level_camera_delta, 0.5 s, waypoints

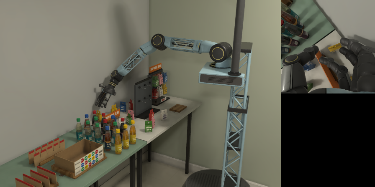R -323 958 2592, -45 77 -45, -36 30 88, 62, tips 0 -41 176, 30 42 178, 0 45 178, -30 -16 165. Base. Camera 1901, 0 31 95, 100 0 0

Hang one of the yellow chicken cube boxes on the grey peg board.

R494505500499505502501t500500500i500501501m500499500r500496494 B500500500
